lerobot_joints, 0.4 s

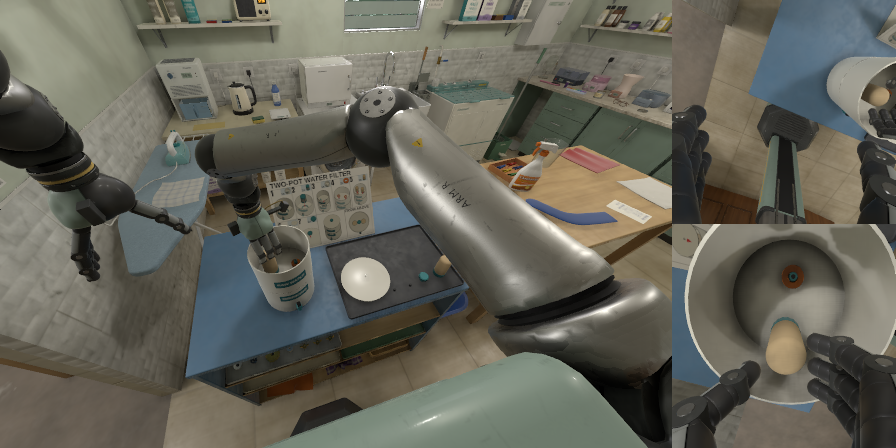R joints 106 -7 -115 69 -71 24 -37, 565 70 1114, 0 -1 -100, -91 -40 0, 41, tips 0 -30 145, 23 28 147, 0 28 147, -23 28 147. L joints 145 40 -131 111 -75 36 -98, 485 261 1291, 0 1 -100, 35 -94 -1, 126, tips 0 76 145, 23 -74 147, 0 -74 147, -23 -74 147. Torso joints 894. Base. Head -16 46. Camera 134 -20 1621, 67 -19 -72, -27 -96 0
{"right_j1.pos": 106.3, "right_j2.pos": -7.1, "right_j3.pos": -114.7, "right_j4.pos": 68.8, "right_j5.pos": -70.7, "right_j6.pos": 24.2, "right_j7.pos": -37.3, "right_grip.pos": 32, "right_thumb_x.pos": 0.0, "right_thumb_y.pos": -29.8, "right_thumb_z.pos": 145.1, "right_index_x.pos": 23.0, "right_index_y.pos": 28.2, "right_index_z.pos": 146.6, "right_middle_x.pos": 0.0, "right_middle_y.pos": 28.4, "right_middle_z.pos": 146.5, "right_ring_x.pos": -23.0, "right_ring_y.pos": 27.9, "right_ring_z.pos": 146.6, "left_j1.pos": 145.0, "left_j2.pos": 39.7, "left_j3.pos": -130.9, "left_j4.pos": 111.2, "left_j5.pos": -75.3, "left_j6.pos": 36.1, "left_j7.pos": -98.5, "left_grip.pos": 100, "left_thumb_x.pos": 0.0, "left_thumb_y.pos": 75.7, "left_thumb_z.pos": 144.9, "left_index_x.pos": 23.0, "left_index_y.pos": -74.1, "left_index_z.pos": 146.5, "left_middle_x.pos": 0.0, "left_middle_y.pos": -74.1, "left_middle_z.pos": 146.5, "left_ring_x.pos": -23.0, "left_ring_y.pos": -74.1, "left_ring_z.pos": 146.5, "t1.pos": 893.6, "forward.pos": 0.0, "left.pos": 0.0, "turn_left.pos": 0.0, "pan.pos": -15.8, "tilt.pos": 46.0}

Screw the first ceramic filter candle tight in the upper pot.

{"right_j1.pos": 110.2, "right_j2.pos": -8.4, "right_j3.pos": -121.7, "right_j4.pos": 72.0, "right_j5.pos": -62.6, "right_j6.pos": 29.0, "right_j7.pos": -72.7, "right_grip.pos": 20, "right_thumb_x.pos": 0.0, "right_thumb_y.pos": -22.2, "right_thumb_z.pos": 145.1, "right_index_x.pos": 23.0, "right_index_y.pos": 19.8, "right_index_z.pos": 146.6, "right_middle_x.pos": 0.0, "right_middle_y.pos": 20.2, "right_middle_z.pos": 146.5, "right_ring_x.pos": -23.0, "right_ring_y.pos": 21.4, "right_ring_z.pos": 146.6, "left_j1.pos": 145.0, "left_j2.pos": 39.8, "left_j3.pos": -130.9, "left_j4.pos": 111.2, "left_j5.pos": -75.3, "left_j6.pos": 36.1, "left_j7.pos": -98.5, "left_grip.pos": 100, "left_thumb_x.pos": 0.0, "left_thumb_y.pos": 75.7, "left_thumb_z.pos": 144.9, "left_index_x.pos": 23.0, "left_index_y.pos": -74.0, "left_index_z.pos": 146.5, "left_middle_x.pos": 0.0, "left_middle_y.pos": -74.1, "left_middle_z.pos": 146.5, "left_ring_x.pos": -23.0, "left_ring_y.pos": -74.1, "left_ring_z.pos": 146.5, "t1.pos": 893.6, "forward.pos": 0.0, "left.pos": 0.1, "turn_left.pos": 0.0, "pan.pos": -15.8, "tilt.pos": 46.0}
